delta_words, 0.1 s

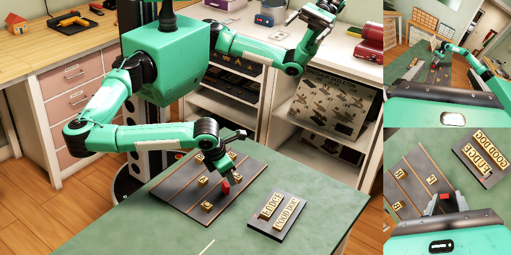R 119 871 955, 36 92 16, 41 -1 -91, 43. L 373 533 1306, -64 22 -74, -76 -25 60, 110. Base. Camera 959, 0 58 81, 100 0 0

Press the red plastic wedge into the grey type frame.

R left 8 down 2 away 7 tipaway 1 cw 2 L near 1 B500500500
